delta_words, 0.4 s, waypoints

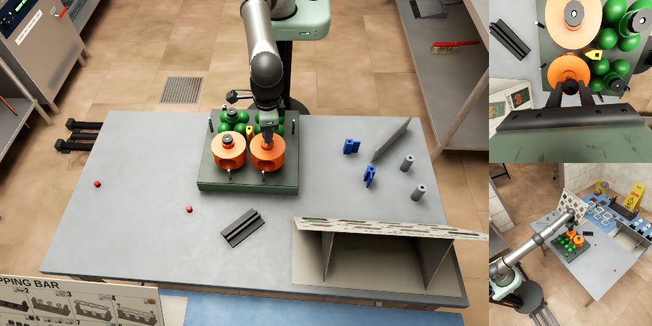R 13 728 605, 0 100 0, -7 0 100, 31. Base. Camera 912, -6 82 57, 100 7 0

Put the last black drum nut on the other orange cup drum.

R left 2 down 4 near 3 tipaway 0 close 10 B500500500
